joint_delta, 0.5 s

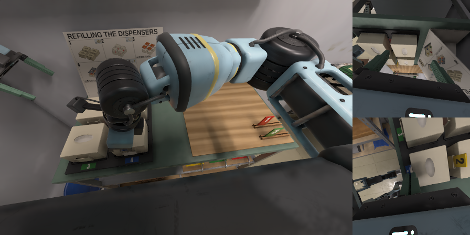R joints 121 5 -88 110 -92 72 16, 345 126 978, 2 34 -94, 100 1 3, 3. L joints 124 52 -94 49 127 -96 79, 592 428 1026, 0 -57 -82, 98 -15 10, 110. Torso joints 408. Base. Head -8 55. Camera 184 -10 1303, 57 -8 -82, -14 -99 0

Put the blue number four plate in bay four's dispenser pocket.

R495502493501493498498497 L500500500499500500500500 B500500500
